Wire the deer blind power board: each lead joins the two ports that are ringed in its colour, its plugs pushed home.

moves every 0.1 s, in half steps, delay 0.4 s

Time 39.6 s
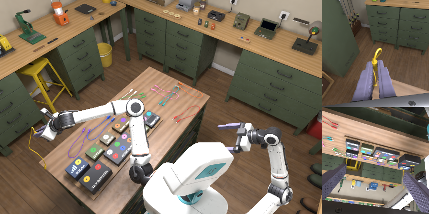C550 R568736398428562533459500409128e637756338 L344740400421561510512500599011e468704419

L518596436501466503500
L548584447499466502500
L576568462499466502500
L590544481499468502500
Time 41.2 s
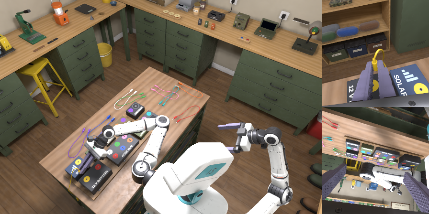C550 R568736398428562533459500409128e637756338 L392790375444555438426499567011e502760434

L500500500
hold
hold
hold
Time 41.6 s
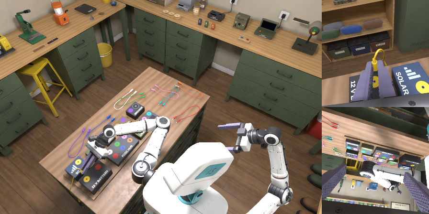C550 R568736398428561533459500409128e637756338 L393791375446555437424500565011e503762434

hold
hold
hold
hold
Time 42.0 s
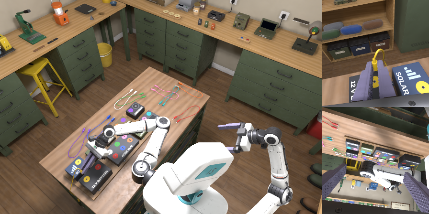C550 R568736398428561533459500409128e637756338 L393791375446555437424500565011e503762434

L496472494
L493440486498496499500
L487414475501486498500
L482394468500478500500
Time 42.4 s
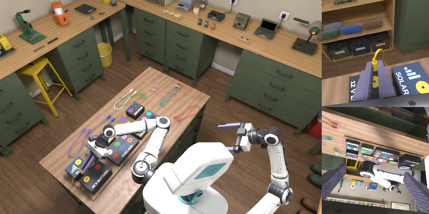C550 R568736398428561533459500409128e637756338 L393791375446555437424500565011e503762434

L478388461497476501500
L478388457497476501500
L475388454499476502500
L474390451499476502500
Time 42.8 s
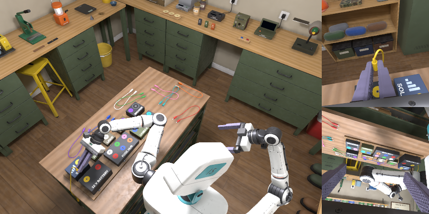C550 R568736398428561533459500409128e637756338 L391776371451556434420500560011e497756436

L470392449497476501500
L469394447497478501500
L470396445499478502500
L472396446499478502500e406442451
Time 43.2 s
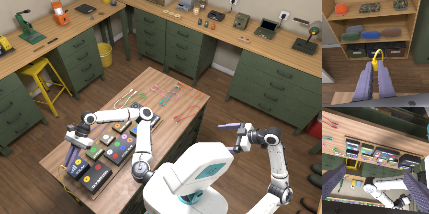C550 R568736398428561533459500409128e637756338 L386751362464556426410500544011e477745438

L479398449498480499500e418440443
L487400452497482501500e435438440
L511398461497482501500
L539398472497482501500
